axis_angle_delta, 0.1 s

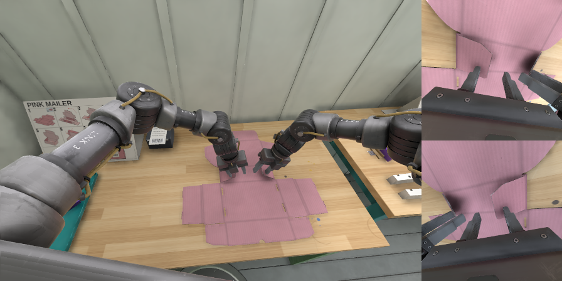R 547 -152 57, -7 30 -95, 20 -93 -31, 50. L 524 -47 56, 6 -30 -95, 20 -93 31, 50. Base. Head 8 49. Camera 129 10 713, 64 9 -76, 14 -99 0

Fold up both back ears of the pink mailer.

right position: -0.3 0.8 -2.3; rotation: 0.56 -0.81 -0.14 0.3
left position: 0.0 -0.7 -2.4; rotation: -0.49 -0.86 0.16 0.4; gripper: 5.0
base: 0.0 0.0 0.0
